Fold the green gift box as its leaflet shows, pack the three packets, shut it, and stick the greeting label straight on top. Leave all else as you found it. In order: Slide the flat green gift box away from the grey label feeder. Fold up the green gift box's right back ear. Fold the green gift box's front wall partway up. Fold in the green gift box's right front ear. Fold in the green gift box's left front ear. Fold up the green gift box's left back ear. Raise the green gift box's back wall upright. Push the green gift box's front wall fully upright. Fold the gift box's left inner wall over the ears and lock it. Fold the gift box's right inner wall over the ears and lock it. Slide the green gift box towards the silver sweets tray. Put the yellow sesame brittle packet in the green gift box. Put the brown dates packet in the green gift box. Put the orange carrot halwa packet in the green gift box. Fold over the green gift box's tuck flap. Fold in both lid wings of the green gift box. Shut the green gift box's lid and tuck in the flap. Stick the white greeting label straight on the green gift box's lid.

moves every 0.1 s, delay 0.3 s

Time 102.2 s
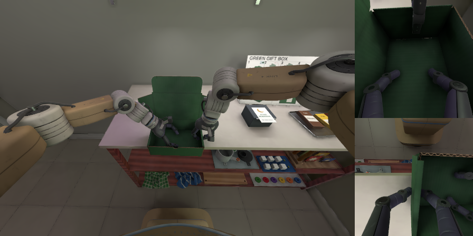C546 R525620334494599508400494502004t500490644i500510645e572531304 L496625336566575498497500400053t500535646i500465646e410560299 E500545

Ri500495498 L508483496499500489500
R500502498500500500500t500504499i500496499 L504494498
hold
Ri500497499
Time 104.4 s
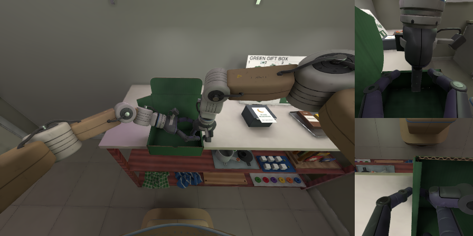C546 R525621334500600509400500503005t500491645i500513645e569531304 L521606334595532496496499400060t500538646i500462646e416574295 E500545

L499514498
L499516498
R501501498500500500500
hold
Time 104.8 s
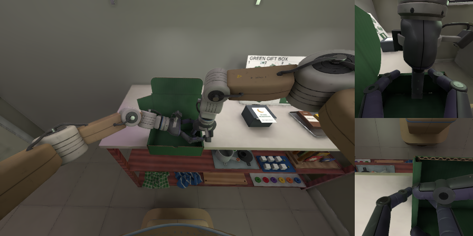C545 R526621334500600509400500503005t500491645i500513645e569531304 L523608334596529497497500400060t500538646i500462646e418575295 E500545

Lt500500501
hold
Rt500507497i500488496 L499512498i500499501
R501500499t500515493i500478490 L499501498
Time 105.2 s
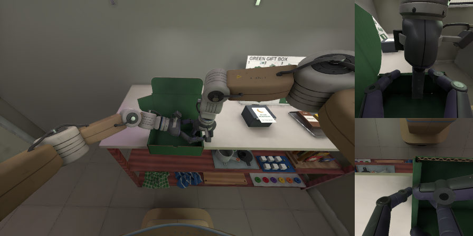C545 R526621334500600509400500503005t500491645i500513645e569531304 L523608335596528497497500400060t500539646i500463646e418576295 E500545

R501499499t500520489i500470484 L494490497
Ri500470483 L480482496i500498500e476490500
L465478494i500499500
R501498497 L454482493i500500499
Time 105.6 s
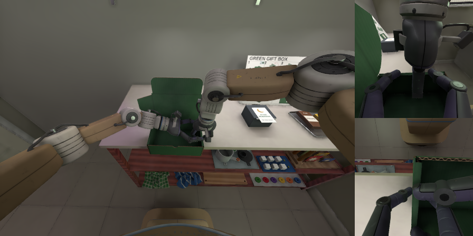C545 R525621334500600509400500503004t500492644i500512645e569531304 L522608334595530497497500400060t500539646i500462647e416575295 E500545

L451486493
R500497499 L450488493
R502497500 L451489492500501501500
R509498502 L450488492502501503500
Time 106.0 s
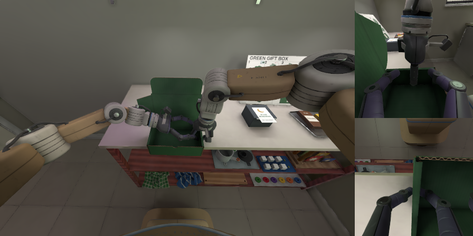C546 R526621333500600509400500503003t500492644i500512645e569531304 L507601332595531498498500400061t500539647i500461647e400571291 E500545

R518499504 L451489491503502504500e467479485
R527499508500499500500 L451489491504502506500
R533499510 L450489491504502507500
R536499511 L451488490504502507500
